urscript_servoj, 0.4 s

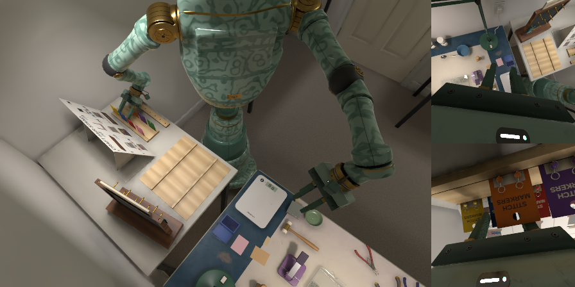R joints -10 53 -114 70 108 107 -21, -60 -552 60, 56 -58 -59, 72 69 1, 59. L joints 84 13 -58 37 121 -98 154, 643 98 483, 14 -57 -81, -97 -23 0, 30. Torso joints 530. Base. Camera 817 -157 1156, -50 6 -87, 12 99 0
servoj([-0.1681, 0.9261, -1.9852, 1.2255, 1.8811, 1.8694, -0.3648]) # right
rq_move(118) # right
servoj([1.4703, 0.2210, -1.0115, 0.6422, 2.1146, -1.7177, 2.6799]) # left
rq_move(186) # left
set_torso([0.530])
set_base([0.000, 0.000, 0.0000])

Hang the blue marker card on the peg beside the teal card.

servoj([-0.1667, 0.9287, -1.9855, 1.2242, 1.8835, 1.8612, -0.3600]) # right
rq_move(124) # right
servoj([1.4706, 0.2199, -1.0117, 0.6410, 2.1142, -1.7175, 2.6796]) # left
set_base([0.000, 0.000, 0.0005])
